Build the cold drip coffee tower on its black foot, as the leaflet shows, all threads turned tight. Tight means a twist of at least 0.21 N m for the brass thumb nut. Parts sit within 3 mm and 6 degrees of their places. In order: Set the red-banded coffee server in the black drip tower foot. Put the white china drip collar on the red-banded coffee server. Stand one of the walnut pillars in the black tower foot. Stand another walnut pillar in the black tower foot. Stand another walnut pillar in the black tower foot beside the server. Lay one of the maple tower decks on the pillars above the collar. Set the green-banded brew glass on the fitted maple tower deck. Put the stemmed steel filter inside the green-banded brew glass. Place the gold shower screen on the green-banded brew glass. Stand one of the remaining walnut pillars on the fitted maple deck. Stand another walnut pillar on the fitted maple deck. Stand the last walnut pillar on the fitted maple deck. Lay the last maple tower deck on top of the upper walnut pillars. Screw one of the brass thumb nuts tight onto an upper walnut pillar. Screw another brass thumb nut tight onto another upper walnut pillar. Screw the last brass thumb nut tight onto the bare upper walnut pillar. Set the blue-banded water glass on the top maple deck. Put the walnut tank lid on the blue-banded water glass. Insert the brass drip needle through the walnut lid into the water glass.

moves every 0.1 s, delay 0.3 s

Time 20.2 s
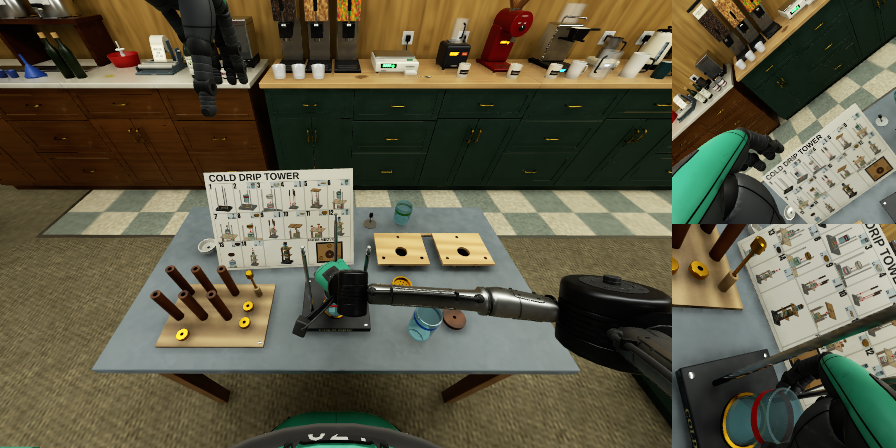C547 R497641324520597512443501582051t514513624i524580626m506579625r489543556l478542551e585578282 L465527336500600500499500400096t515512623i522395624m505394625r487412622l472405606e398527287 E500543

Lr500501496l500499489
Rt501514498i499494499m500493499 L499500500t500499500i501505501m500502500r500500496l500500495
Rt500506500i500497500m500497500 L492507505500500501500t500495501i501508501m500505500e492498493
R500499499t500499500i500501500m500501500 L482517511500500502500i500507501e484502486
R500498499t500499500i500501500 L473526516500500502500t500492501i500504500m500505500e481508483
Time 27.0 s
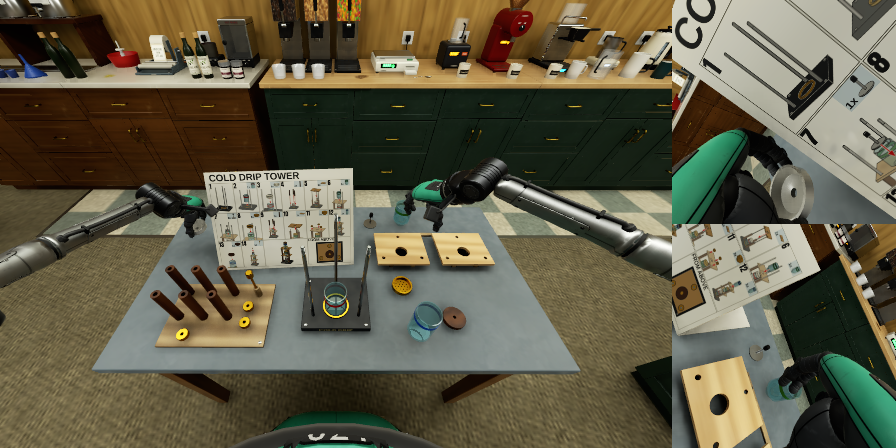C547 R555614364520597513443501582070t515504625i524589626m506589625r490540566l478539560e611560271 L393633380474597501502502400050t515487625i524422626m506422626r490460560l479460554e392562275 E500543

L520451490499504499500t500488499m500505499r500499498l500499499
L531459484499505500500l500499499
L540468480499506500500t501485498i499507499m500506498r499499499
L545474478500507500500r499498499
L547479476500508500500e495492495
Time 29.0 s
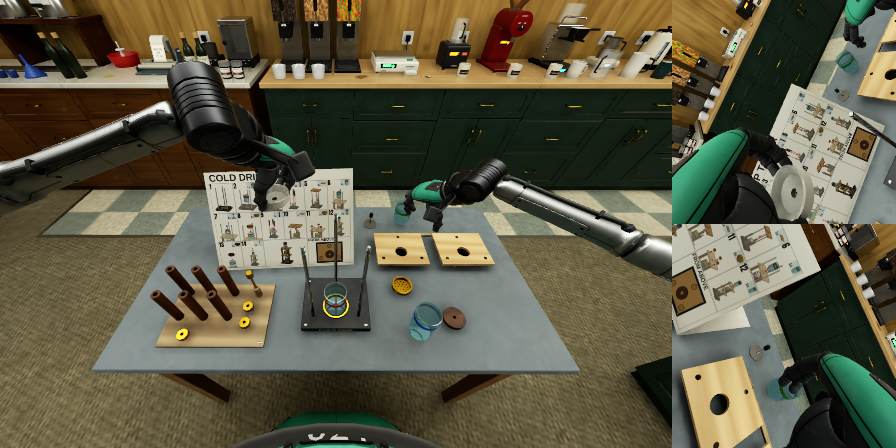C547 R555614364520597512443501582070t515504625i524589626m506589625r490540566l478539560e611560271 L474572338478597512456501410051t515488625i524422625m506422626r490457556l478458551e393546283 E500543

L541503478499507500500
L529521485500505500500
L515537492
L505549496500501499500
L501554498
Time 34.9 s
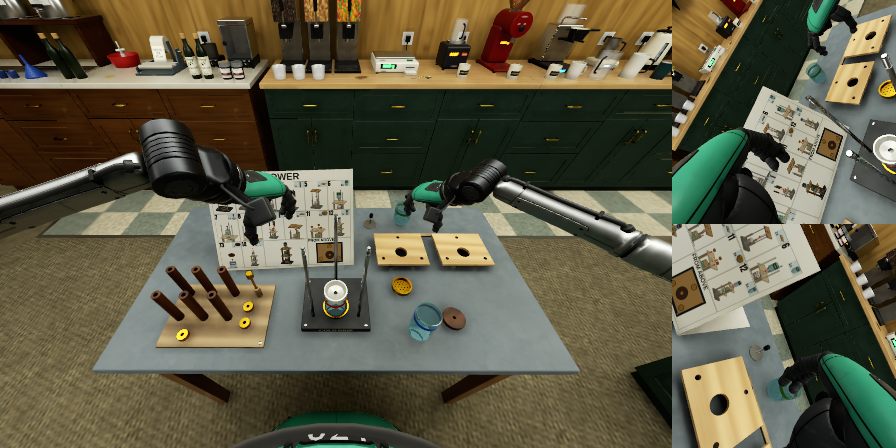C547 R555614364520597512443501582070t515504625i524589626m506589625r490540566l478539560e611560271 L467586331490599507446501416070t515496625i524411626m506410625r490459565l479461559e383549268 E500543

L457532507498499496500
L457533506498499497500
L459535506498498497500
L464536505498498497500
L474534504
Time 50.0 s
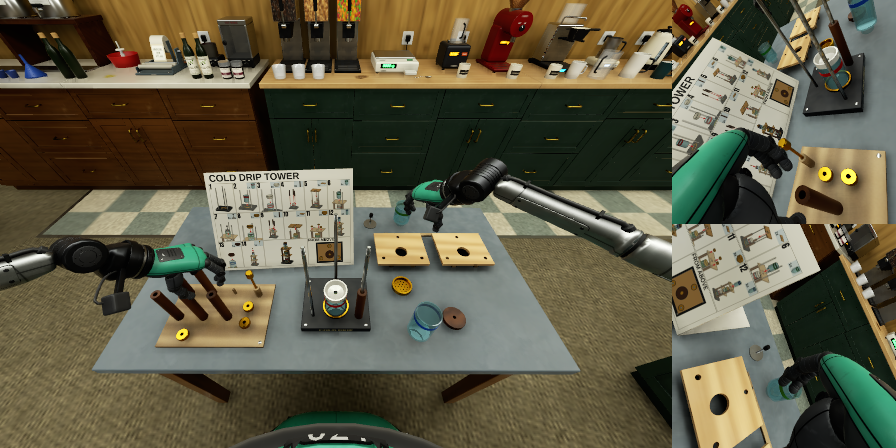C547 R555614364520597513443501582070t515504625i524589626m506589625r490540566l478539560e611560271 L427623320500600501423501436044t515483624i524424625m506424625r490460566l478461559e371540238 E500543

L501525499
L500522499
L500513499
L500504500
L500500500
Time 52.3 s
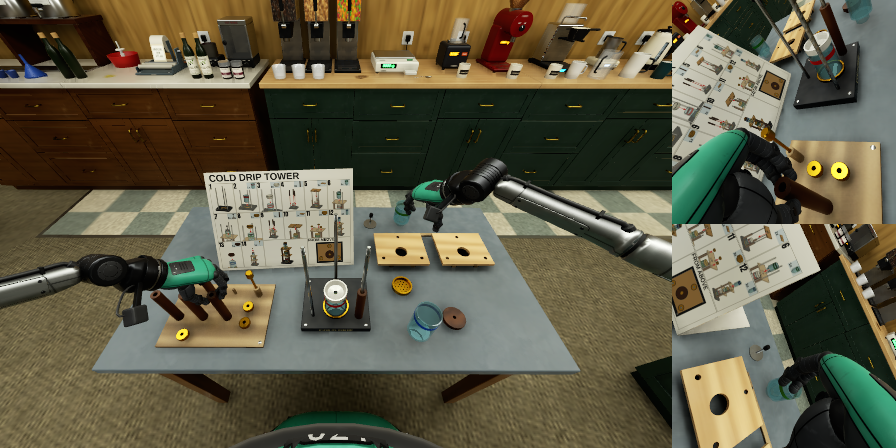C547 R555614364520597512443501582070t515504625i524589626m506589625r490540566l478539560e611560271 L428634320501600500423501436015t515469624i524439625m506441625r491460563l479461557e372543243 E500543

Lr499499498l500499498
L500492500
L500478500
L501463500501501500500r500498499l500499499
L503452500501502500500
L509448502500504500500
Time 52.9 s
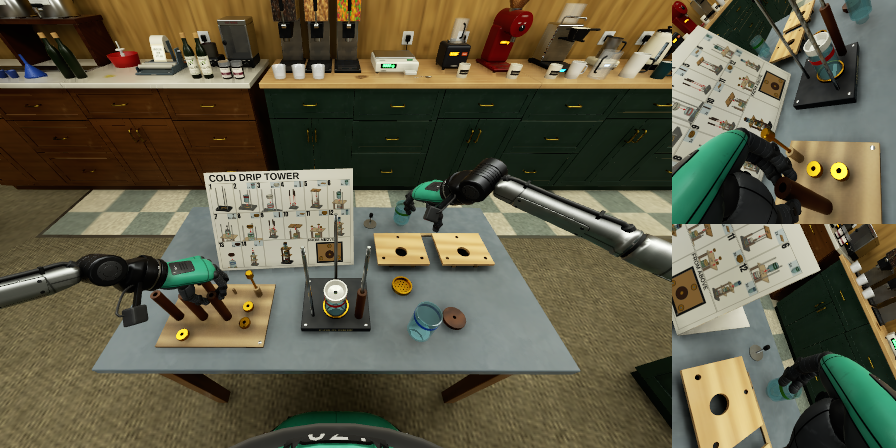C547 R555614364520597512443501582070t515504625i524589626m506589625r490540566l478539560e611560271 L428633320501600500423501436015t515469624i524439625m506441625r490459559l479460553e372543242 E500543

L517450505499506500500
L525453508499506500500
L531456510500506500500
L535458511500506500500
L537461511500506500500
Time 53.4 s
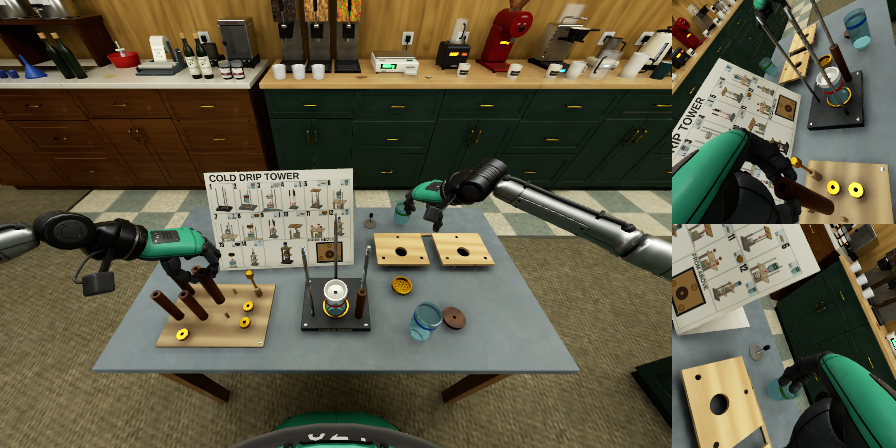C547 R555614364520597513443501582070t515504625i524589626m506589625r490540566l478539560e611560271 L431609321501600501419501441015t515469624i524439625m506441625r490458558l478459552e371538237 E500543

L538463511500506500500e509496536
L539464512500506500500e511494537
L539463512500506499500e515491539
L539463512500506499500
L539464511500506500500
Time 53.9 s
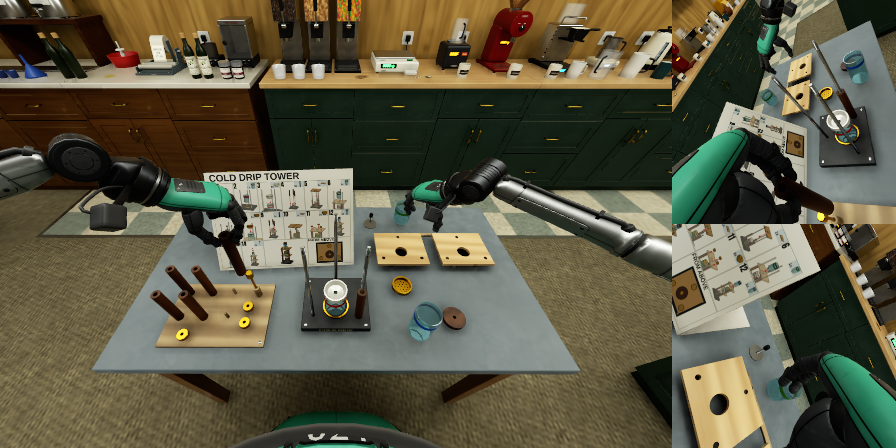C547 R555614364520597513443501582070t515504625i524589626m506589625r490540566l478539560e611560271 L450586326501600501413501451015t515469624i524439625m506441625r490458558l478459552e374538251 E500543

L540464511500506500500
L540463512500506500500
L539463512500506499500
L540465512500506499500e531483531
L542468512501506500500e536481529
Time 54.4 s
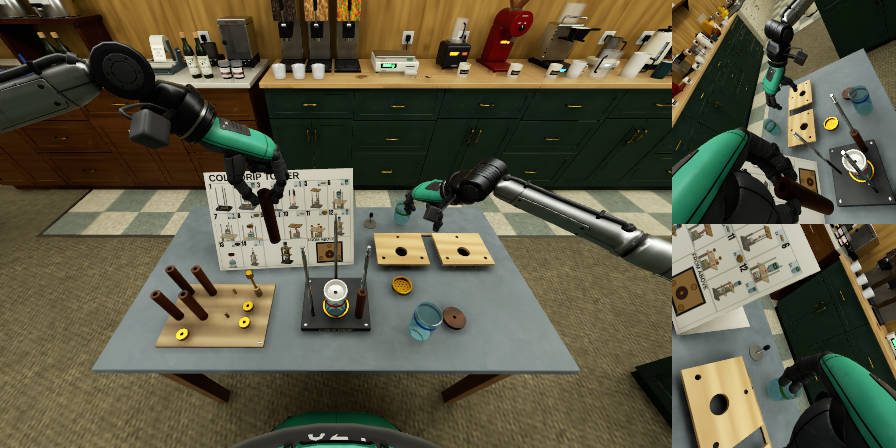C547 R555614364520597513443501582070t515504625i524589626m506589625r490540566l478539560e611560271 L472566332501600500408501461015t515469624i524439625m506441625r490458558l478459552e384532272 E500543

L539479511501507500500
L534494510500508500500
L523510507500507500500
L511522504501505499500
L503522502
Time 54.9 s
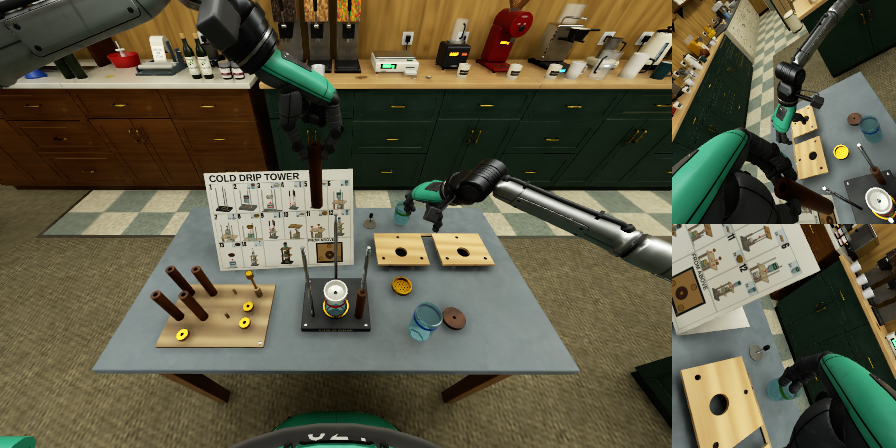C547 R555614364520597513443501582070t515504625i524589626m506589625r490540566l478539560e611560271 L494550339501600500404501472015t515469624i524439625m506441625r490458558l478459552e402525289 E500543

L500512500
L500502499500500500500
L500499499
hold
hold
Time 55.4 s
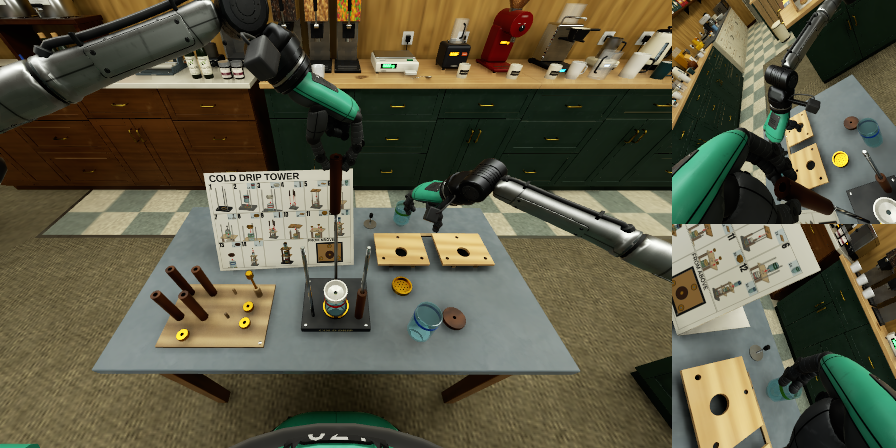C547 R555614364520597512443501582070t515504625i524589626m506589625r490540566l478539560e611560271 L501557341501600500402501480015t515469624i524439625m506441625r490458558l478459552e407528293 E500543

hold
L499501500500500499500
L499502500500500498500
L500503500
L500504500
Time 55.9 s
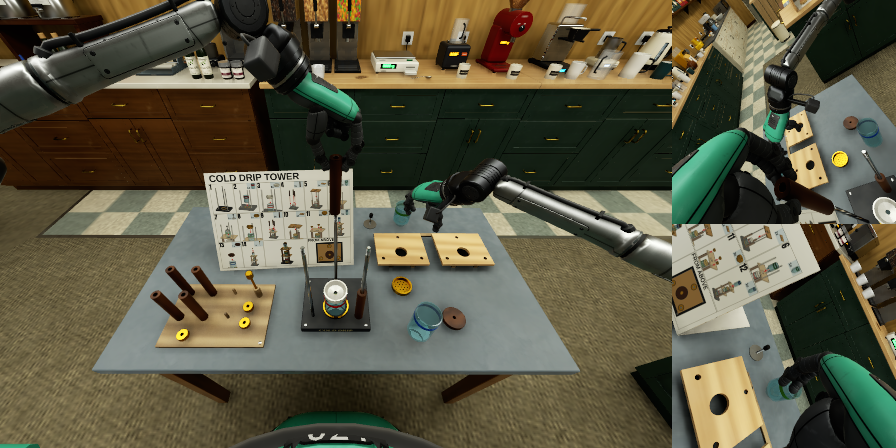C547 R555614364520597512443501582070t515504625i524589626m506589625r490540566l478539560e611560271 L500557341501600500402501480015t515469624i524439625m506441625r490458558l478459552e407528293 E500543

L500505500
L500505500
L500505500
L500504500
L500502499
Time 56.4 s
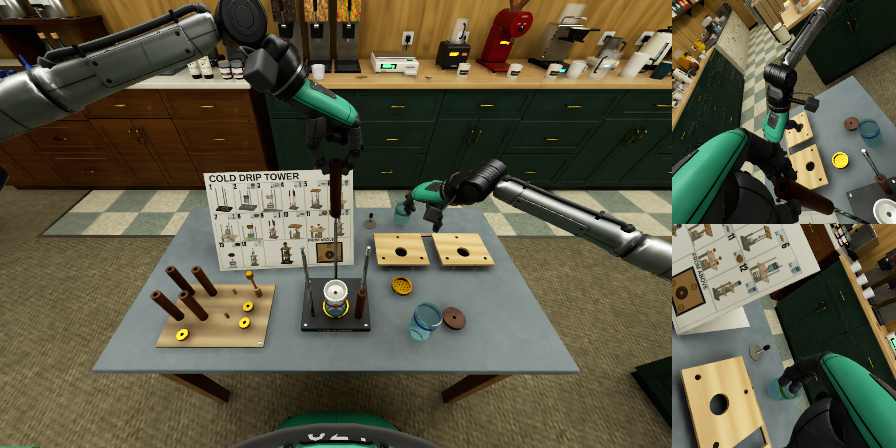C547 R555614364520597512443501582070t515504625i524589626m506589625r490540566l478539560e611560271 L500560341503600500402503480015t515469624i524439625m506441625r490458558l478459552e406530293 E500543

hold
L500500500
hold
L500500500499500500500
L500501500e499497499
L500504500
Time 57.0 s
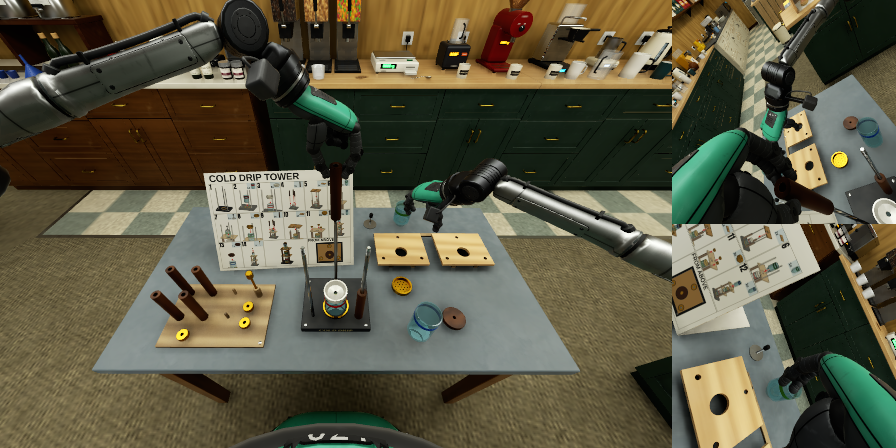C547 R555614364520597513443501582070t515504625i524589626m506589625r490540566l478539560e611560271 L500561341503600500402503480015t515469624i524439625m506441625r490458558l478459552e406531293 E500543

L500510500
L500516500
L499523500499500500500
L499529500498500499500
L500534501493500498500
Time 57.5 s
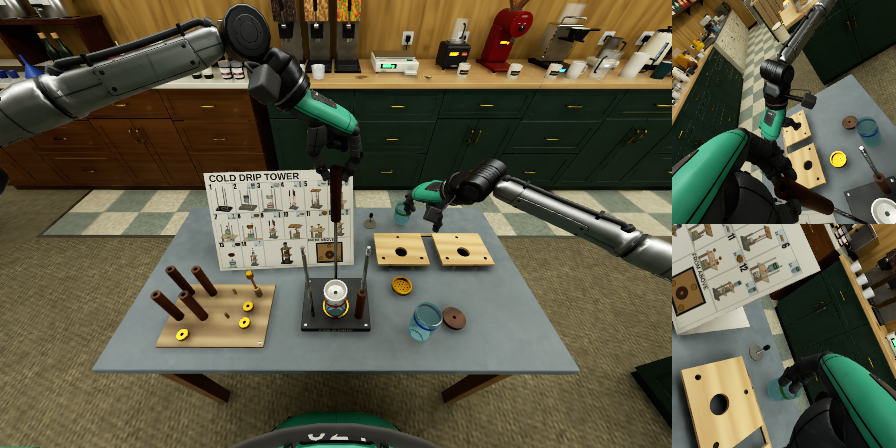C547 R555614364520597513443501582070t515504625i524589626m506589625r490540566l478539560e611560271 L500563341503600499402502480015t515469624i524439625m506441625r490458558l478459552e406531293 E500543

L500536502487500497500
L500536502484500497500e510519505
L499536502484500497500e511518505
L499535503484500497500
L500536502483500496500
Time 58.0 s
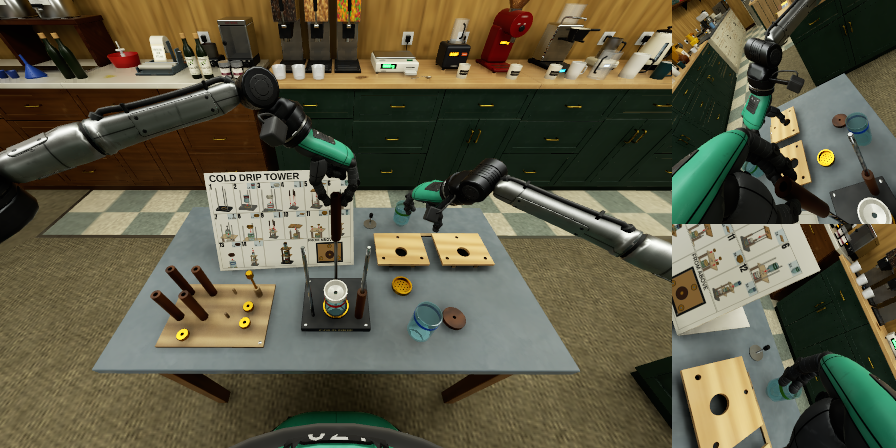C547 R555614364520597513443501582070t515504625i524589626m506589625r490540566l478539560e611560271 L500580341505599488402503480015t515469624i524439625m506441625r490458558l478459552e407540294 E500543

L500538502485500497500
L499541502489500498500
L500543500494500499500
L500544499e511518499
L500545499e511516498
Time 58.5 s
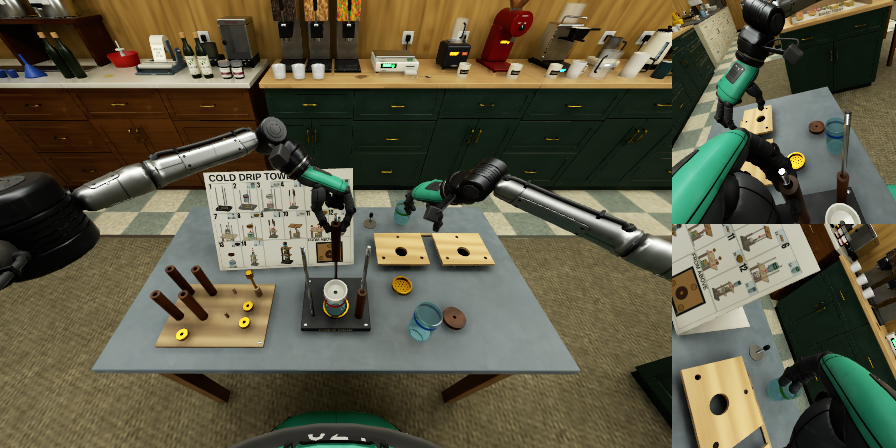C547 R555614364520597513443501582070t515504625i524589626m506589625r490540566l478539560e611560271 L500599342511591459402502479015t515469624i524439625m506441625r490458558l478459552e415551296 E500543

L500544499e512518498
L500539499e512516498
L500531499
L500517499
hold
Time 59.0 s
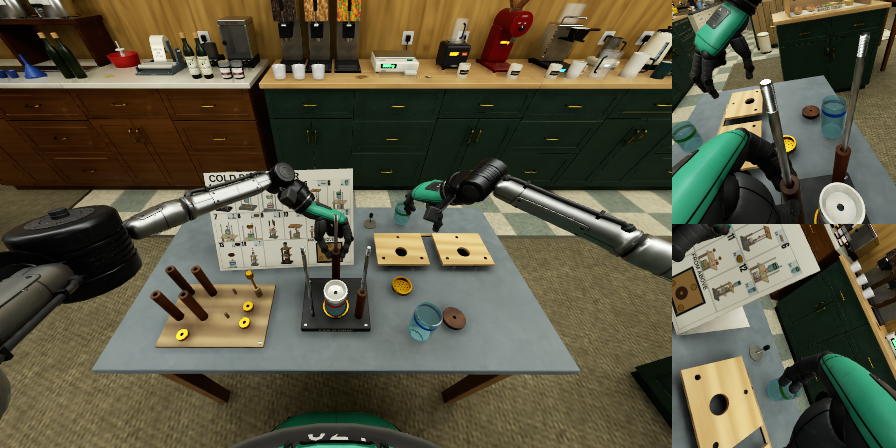C547 R555614364520597513443501582070t515504625i524589626m506589625r490540566l478539560e611560271 L500623342512588454402502479015t514469624i524439625m506441625r490458558l478459552e423562296 E500543

hold
hold
R500487500 Lt501496499i499503499m500501499
R500475500 L500499499t500499500i500501500m500501500
R500470499 L500498499t500501500i500499500m500499500
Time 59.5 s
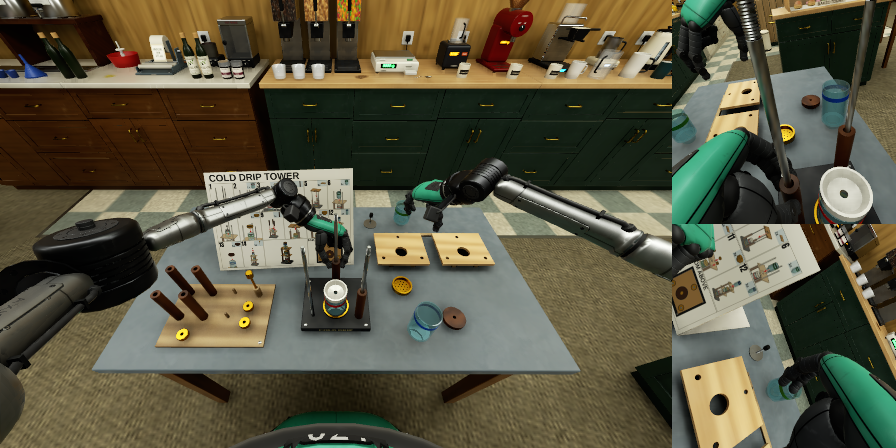C547 R555614364520597513443501582070t515504625i524589626m506589625r490540566l478539560e611560271 L501631342512588454402502479015t514469624i524439625m506440625r490458558l478459552e426566295 E500543

R500474499 L500495500t500501500i500498500m500498500
R500483500 L500484500t500502500i500498500m500498500
L499471501501499500500t500502500i500497500m500497500
L498458505503494500500t501506500i500494500m500493500r500501501l500500501
L496452511505489501500t501507500i500492500m500490500r500500502l500500503e473474499
